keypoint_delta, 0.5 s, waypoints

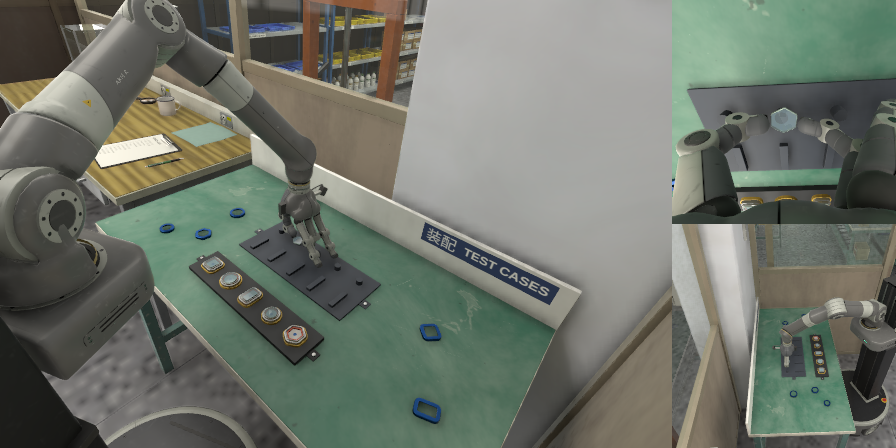R -69 667 837, 0 100 0, 67 0 -74, 35, tips 0 -30 158, 30 122 159, 0 28 160, -30 124 157. Base. Camera 685, 4 58 81, 100 -6 0

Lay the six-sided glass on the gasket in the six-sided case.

R499501500509500492493500508t500506500i500503497m500495500r500500500 B500500500
